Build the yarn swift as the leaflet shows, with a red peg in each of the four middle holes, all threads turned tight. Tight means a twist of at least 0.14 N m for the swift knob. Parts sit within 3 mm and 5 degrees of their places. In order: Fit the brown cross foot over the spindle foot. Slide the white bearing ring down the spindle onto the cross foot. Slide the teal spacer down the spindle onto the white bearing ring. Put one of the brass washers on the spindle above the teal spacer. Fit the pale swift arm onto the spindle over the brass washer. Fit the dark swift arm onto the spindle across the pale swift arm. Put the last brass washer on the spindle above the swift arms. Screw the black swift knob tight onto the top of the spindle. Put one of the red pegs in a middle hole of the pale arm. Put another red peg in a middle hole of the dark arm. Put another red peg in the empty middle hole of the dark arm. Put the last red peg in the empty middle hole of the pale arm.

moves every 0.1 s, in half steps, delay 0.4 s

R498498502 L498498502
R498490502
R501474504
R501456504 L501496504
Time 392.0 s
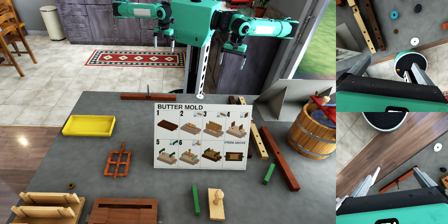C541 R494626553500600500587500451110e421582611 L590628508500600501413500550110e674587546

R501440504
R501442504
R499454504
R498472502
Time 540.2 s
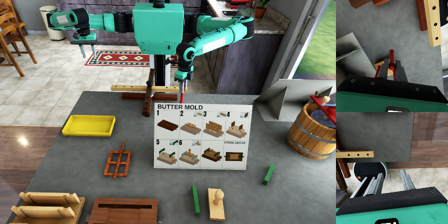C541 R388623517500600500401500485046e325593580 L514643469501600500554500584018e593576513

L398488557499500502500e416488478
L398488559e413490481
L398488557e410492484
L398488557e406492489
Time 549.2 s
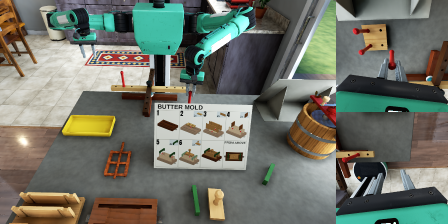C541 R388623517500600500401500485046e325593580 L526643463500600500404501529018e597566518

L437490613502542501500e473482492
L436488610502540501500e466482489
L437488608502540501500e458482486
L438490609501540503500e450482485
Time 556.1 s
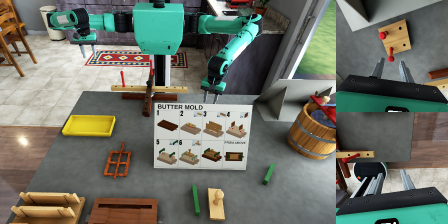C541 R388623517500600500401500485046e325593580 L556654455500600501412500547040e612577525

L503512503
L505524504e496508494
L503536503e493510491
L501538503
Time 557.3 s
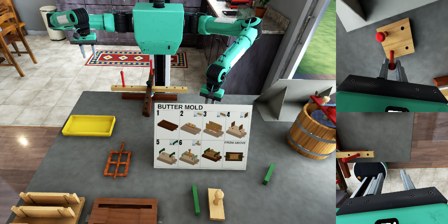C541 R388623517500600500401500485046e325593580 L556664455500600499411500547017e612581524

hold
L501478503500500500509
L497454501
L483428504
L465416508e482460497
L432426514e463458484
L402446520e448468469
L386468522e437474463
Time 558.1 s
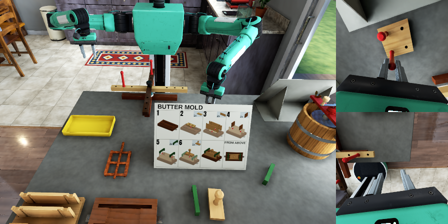C541 R388623517500600500401500485046e325593580 L555658455500600499411500547018e612578525

L386480524502500501500e432482461
L386482524e427486461
L384484524e421488461
L384484524e419488464
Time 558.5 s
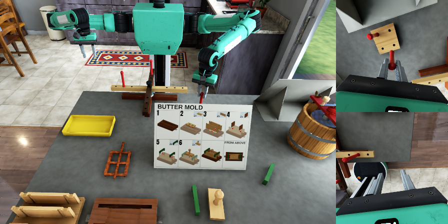C541 R388623517500600500401500486046e325593580 L538643458501600499412501547018e602569520

L384484524e415488469
L383486525e410490472
L385488524e409496475
L392496525e410502478
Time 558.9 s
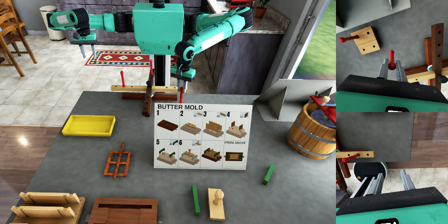C541 R388623517500600500401500485046e325593580 L512640463501600500411501547018e585566512

L401504522e415506482
L430514516501500503500e437512486
L461524511
L487516506
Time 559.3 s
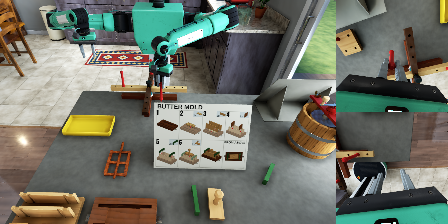C541 R388623517500600500401500485046e325593580 L486638468501600500411501546018e565564507

L499504502
hold
hold
hold
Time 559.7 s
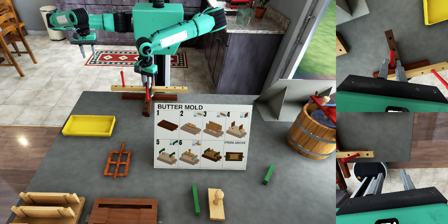C541 R388623517500600500401500485046e325593580 L472642470500600501411500546018e556566505

L499500502
L497502501
L497506501
L499508502
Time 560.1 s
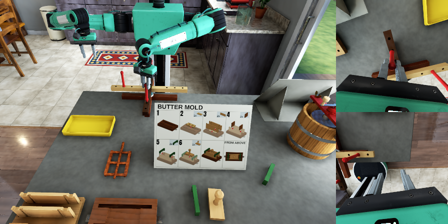C541 R388623517500600500401500485046e325593580 L472642470500600501411500546018e556566505

L501508503
L501506503
L501506503
L501508503
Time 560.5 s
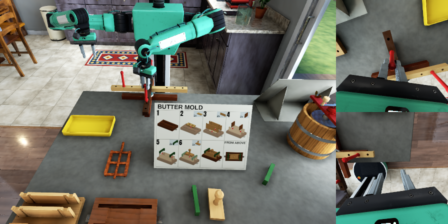C541 R388623517500600500401500485046e325593580 L471643470500600501411500546018e555567504

L501508503
L503508503
L503508503
L502506501
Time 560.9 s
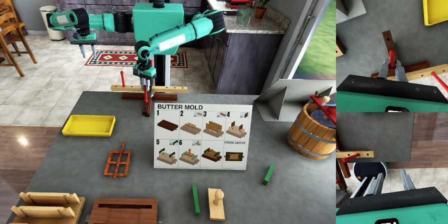C541 R388623517500600500401500485046e325593580 L471645470500600501411500546018e555568504

L502506501
L501508503
hold
hold
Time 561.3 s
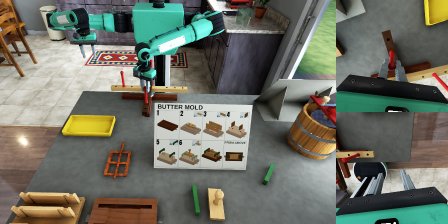C541 R388623517500600500401500485046e325593580 L471647470500600501411500546018e555569503

hold
hold
L504498501500500500519
hold
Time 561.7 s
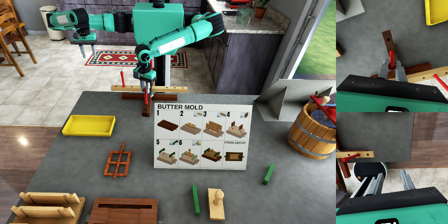C541 R388623517500600500401500485046e325593580 L471649470500600501411500546018e555570503

hold
L501500503
hold
L501498503
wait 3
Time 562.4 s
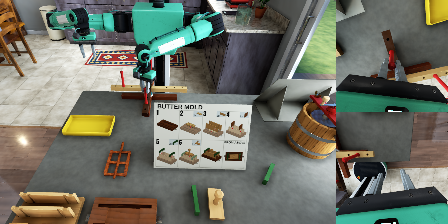C541 R388623517500600500401500485046e325593580 L471649470500600501411500546019e555570503

L502482501
L504460501e499476508
L526444493498496499500
L554438482498492499500
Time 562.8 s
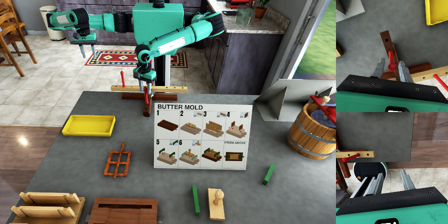C541 R388623517500600500401500485046e325593580 L471649470500600501411500546037e555570503

L587460469500488500500
L608492460502484501500e575504512
L617510458500482500500e577510513
L617514458500484500503e573512516
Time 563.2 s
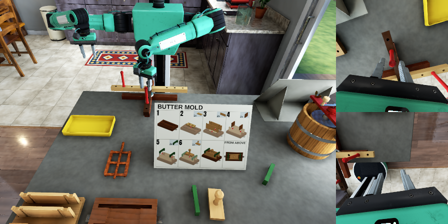C541 R388623517500600500401500485046e325593580 L474640469501600500410501545037e560564506

L617518458500484500500e569518516
L615518459498482499500e563520516
L617518457499482497500e558522516
L617516457501484498500e552524516
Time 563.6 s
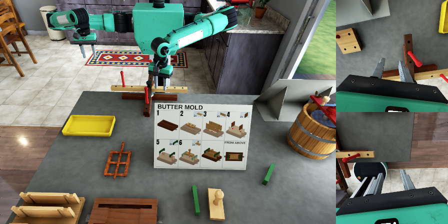C541 R388623517500600500401500485046e325593580 L498638460500600500406500534037e577565509

L617518457500484500500e547522516
L615520459498482499500e541520516
L610524461498484499500e534526511
L604530463500486500500e528530506
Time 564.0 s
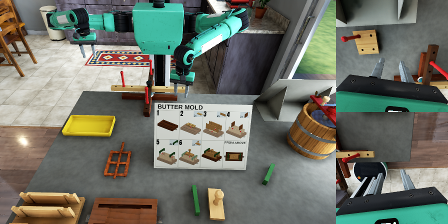C541 R388623517500600500401500486046e325593580 L523642450500600500402500521040e591570513

L577536474500490500500
L542536486498494499500
L519522496
hold
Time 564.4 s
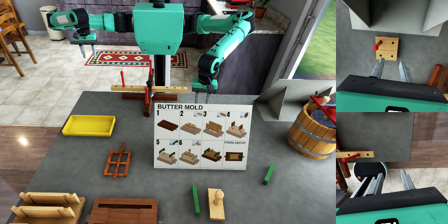C541 R388623517500600500401500485046e325593580 L548648441500600500400500509040e600575517

hold
L499498502
hold
hold
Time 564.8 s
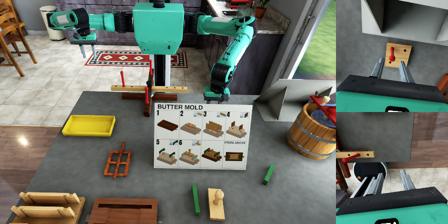C541 R388623517500600500401500485046e325593580 L557654438500600500400500505040e602578517

hold
L499498502
hold
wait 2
L501510503
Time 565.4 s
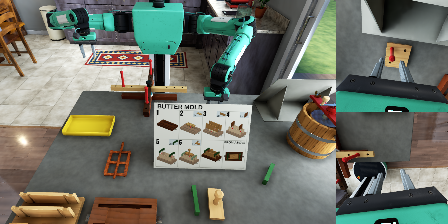C541 R388623517500600500401500485046e325593580 L556654438500600499400500505040e601578517

L501520503501500498500
L501530503
L501536503
L501534503
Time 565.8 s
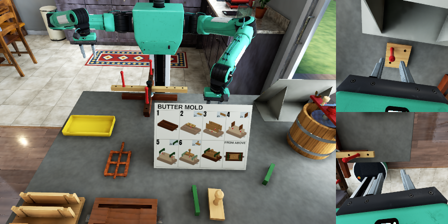C541 R388623517500600500401500485046e325593580 L556655438500600499400500505040e601579517

L502524501499500502460e492510493
L501512503
hold
hold
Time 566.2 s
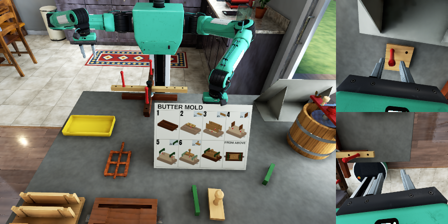C541 R388623517500600500401500485046e325593580 L556662438501600500400501505040e601582515

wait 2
L502478501500500500509
L500456504
L492430516
L481416533e507456516
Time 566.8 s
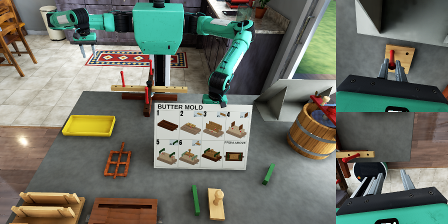C541 R388623517500600500401500485046e325593580 L556664438500600500400500505017e600582515

L464426559e512450524
L450446586
L443464598502498501500
L439478601
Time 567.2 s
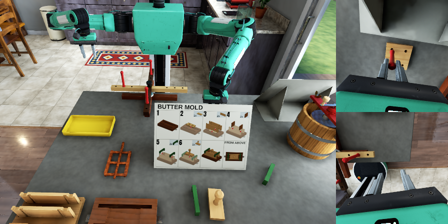C541 R388623517500600500401500485046e325593580 L555653440500600500400500505018e602575518

L439484603e505474515
L437484607e499470513
L438486605e495474509
L436486604e490476505
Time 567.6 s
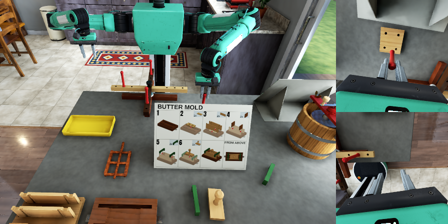C541 R388623517500600500401500485046e325593580 L543642458501600499400501504018e607568524

L435486606e485476501
L438488605e478474496
L439494601501500503500e471476491
L446504590e466480487
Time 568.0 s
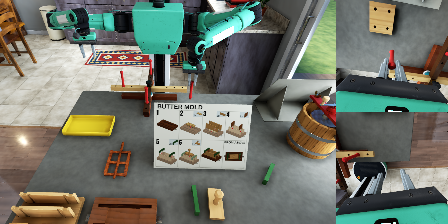C541 R388623517500600500401500485046e325593580 L530639481501600499400501504018e606561527

L462516565
L478524541
L490518520
hold
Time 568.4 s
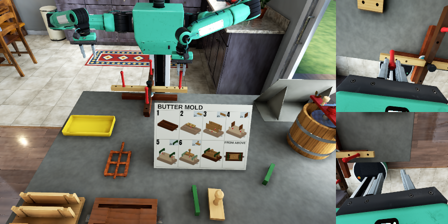C541 R388623517500600500401500485046e325593580 L516638503501600499400501504018e600555526

hold
hold
hold
L506502502
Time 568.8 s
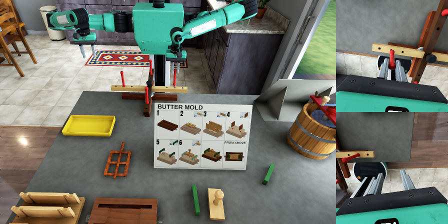C541 R388623517500600500401500485046e325593580 L512642510500600500400500504018e598556524

L507504503
L507506505
L505508504
L503510503
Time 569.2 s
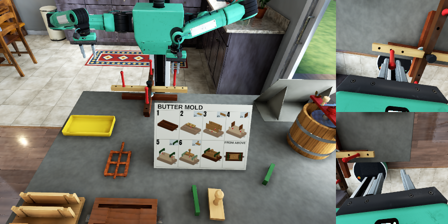C541 R388623517500600500401500485046e325593580 L512642510500600500400500504018e598556524

L502510501
L502510501
L501510503
L501510503
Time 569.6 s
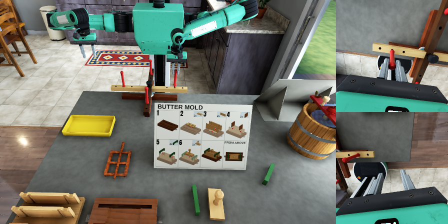C541 R388623517500600500401500485046e325593580 L513644510500600500400500504018e599557524

L501510503
L504510501
L504508501
L501504503
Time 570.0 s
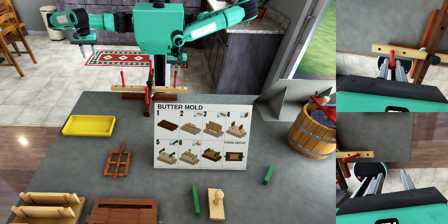C541 R388623517500600500401500485046e325593580 L512646510500600500400500504018e598558523

hold
hold
hold
L502498501500500500519
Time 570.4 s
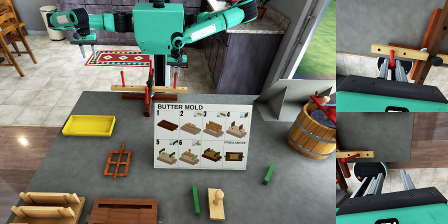C541 R388623517500600500401500485046e325593580 L513648510500600500400500504018e598559522

hold
hold
hold
L501488503
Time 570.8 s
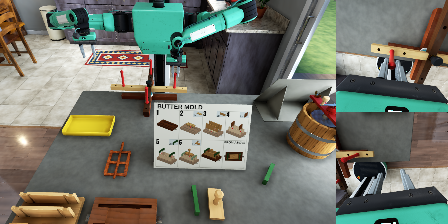C541 R388623517500600500401500485046e325593580 L513648510501600500400501504031e598559522

L501466503
L500436496500500500540e505472519
L491408484500500500540e500460523
L480398469500500500537e488462515
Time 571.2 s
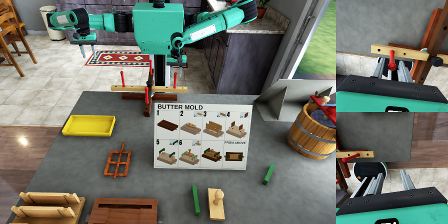C541 R388623517500600500401500485046e325593580 L512647510501600500400501504037e598559522

L468402451e471468502
L466420448e466476493
L475442460e471484493
L485466477
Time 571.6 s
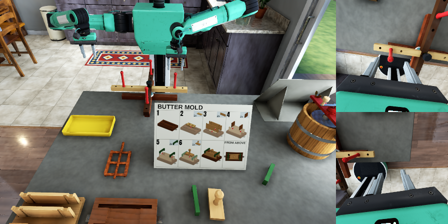C541 R388623517500600500401500485046e325593580 L510629506500600500400500504080e597551527

hold
L502496501499500502500
hold
hold
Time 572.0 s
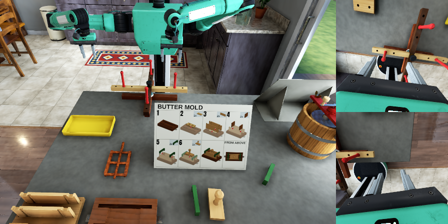C541 R388624517500600500401500485046e325593580 L504616497501600501400500504080e591547526

hold
hold
hold
hold
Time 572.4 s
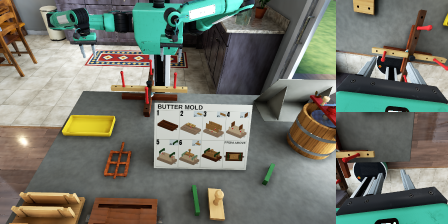C541 R388623517500600500401500485046e325593580 L504616497500600500400500504080e591547526

hold
hold
hold
hold
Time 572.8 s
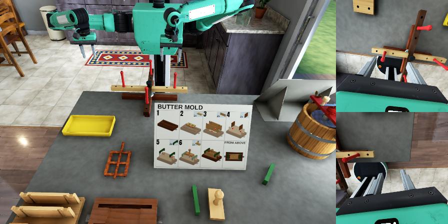C541 R388623517500600500401500485046e325593580 L504616497500600500400500504080e591547526

hold
hold
